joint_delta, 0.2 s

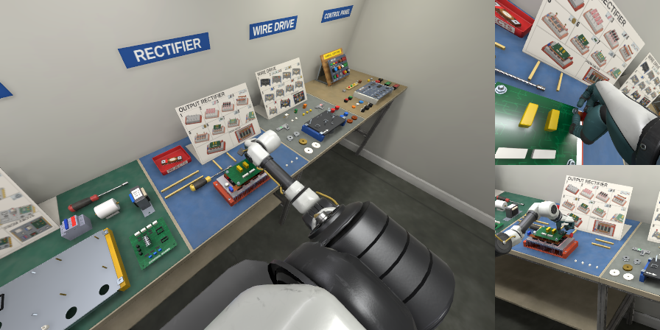R joints 9 33 94 20 -62 19, 503 -451 85, 8 -3 -100, 96 -25 8, 7, tips 17 31 107, 18 62 108, 7 44 73, -10 40 64, -22 40 58. Torso joints 447. Base. Head -40 48. Camera 51 -56 699, 51 -43 -74, -64 -77 0

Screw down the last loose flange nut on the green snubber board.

R506573474748536244500t500500500i500500500m500500500r500500502l500500500 B500500500
